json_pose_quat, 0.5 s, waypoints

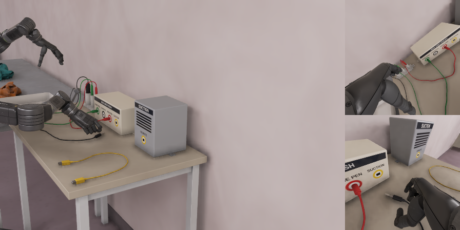R 545 -302 34, 43 26 -87, 46 -89 -3, 29, tips 16 16 107, 16 78 107, 6 43 74, -10 40 66, -21 39 60. L 472 74 308, 0 0 -100, -100 0 0, 96, tips 15 12 123, 21 -106 124, 4 -106 125, -13 -107 122, -28 -104 102. Base. Camera -140 -2013 702, 53 79 -31, 83 -55 2
{"right": {"position": [0.545, -0.302, 0.034], "rotation": [0.077, -0.940, -0.225, -0.246], "gripper": 0.029, "thumb": [0.016, 0.016, 0.107], "index": [0.016, 0.078, 0.107], "middle": [0.006, 0.043, 0.074], "ring": [-0.010, 0.040, 0.066], "little": [-0.021, 0.039, 0.060]}, "left": {"position": [0.472, 0.074, 0.308], "rotation": [0.000, 0.707, -0.707, -0.001], "gripper": 0.096, "thumb": [0.015, 0.012, 0.123], "index": [0.021, -0.106, 0.124], "middle": [0.004, -0.106, 0.125], "ring": [-0.013, -0.107, 0.122], "little": [-0.028, -0.104, 0.102]}, "base": [0.000, 0.000, 0.000]}

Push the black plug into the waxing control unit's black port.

{"right": {"position": [0.536, -0.322, 0.035], "rotation": [0.062, -0.938, -0.229, -0.251], "gripper": 0.030, "thumb": [0.016, 0.017, 0.107]}}
